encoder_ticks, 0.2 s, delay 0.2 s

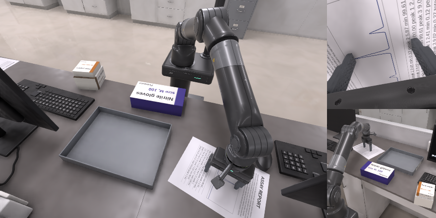R joints -19 59 5 54 -5 67 39, 761 281 15, 0 0 -100, -27 -96 0, 94. Camera 1010 130 557, -66 -17 -73, -28 96 3
1830,2724,2109,2662,1991,2808,2495,94

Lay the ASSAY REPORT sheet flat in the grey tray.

1830,2731,2109,2662,1991,2802,2495,94
